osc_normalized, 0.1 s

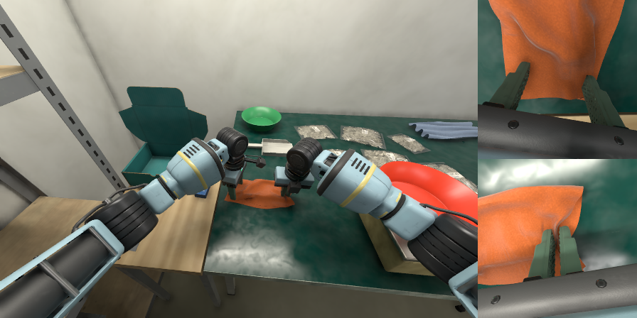R 603 -126 15, 14 4 -99, 1 -100 -4, 8. L 606 49 16, -1 -5 -100, -97 25 0, 64. Base. Head 5 42. Camera 213 7 517, 74 6 -67, 9 -100 0

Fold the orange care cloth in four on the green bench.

[0.000, 0.000, 0.000, 0.000, 0.000, 0.000, 0.89, -0.002, 0.000, 0.012, 0.000, 0.000, 0.000, -0.17, 0.000, 0.000, 0.000, 0.000, 0.000]
